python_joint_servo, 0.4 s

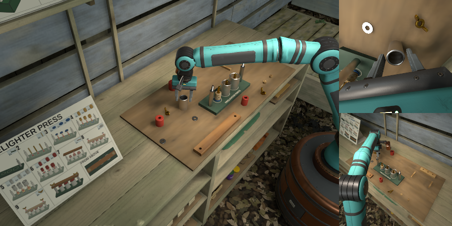R joints -19 29 72 0 79 89, 888 291 76, 0 0 -100, 94 35 0, 54. Camera 513 1213 960, 31 -64 -70, -90 -44 0
arm.servo_j([-0.339, 0.501, 1.252, -0.003, 1.383, 1.554])
arm.gripper.move(0.054)

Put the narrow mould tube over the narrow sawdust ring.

arm.servo_j([-0.339, 0.501, 1.257, -0.003, 1.377, 1.553])
arm.gripper.move(0.031)
